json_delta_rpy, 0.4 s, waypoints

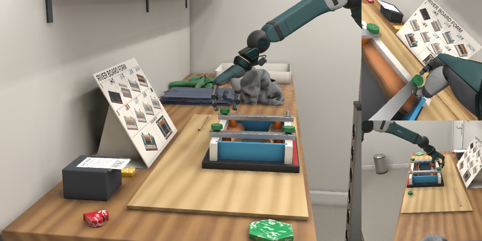R 351 -601 121, 10 3 -99, 27 -96 0, 28, tips 14 17 124, 15 76 126, 7 44 72. Base. Camera 1992 -431 462, -96 -19 -23, -19 98 -1

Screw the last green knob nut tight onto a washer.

{"arm": {"position": {"x": -42.2, "y": 46.1, "z": 45.7}, "rotation": {"roll": -0.6, "pitch": 1.7, "yaw": 0.5}, "grip": 0.28, "thumb": {"thumb_x": 0.6, "thumb_y": 0.2, "thumb_z": 0.2}, "index": {"index_x": -0.2, "index_y": -0.7, "index_z": 0.2}, "middle": {"middle_x": 0.0, "middle_y": -0.7, "middle_z": 1.9}}}
